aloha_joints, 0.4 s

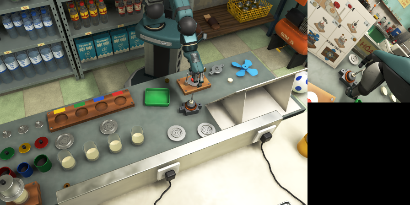R joints -41 17 96 29 0, 498 399 951, 1 0 -100, 76 66 1, 45, tips 16 4 123, 16 86 121, 7 43 74. Torso joints 471. Base. Camera 1288 557 1784, -56 -26 -79, -41 91 0
[-0.712, 0.305, 1.678, 0.506, -0.003, 0.47, 0.016, 0.004, 0.123, 0.016, 0.086, 0.121, 0.007, 0.043, 0.074, 0.471, 0.000, 0.000, 0.000]

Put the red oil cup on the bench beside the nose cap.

[-0.783, 0.188, 2.009, 0.298, -0.003, 0.27, 0.016, 0.018, 0.107, 0.016, 0.075, 0.108, 0.007, 0.043, 0.074, 0.470, 0.000, 0.000, 0.000]
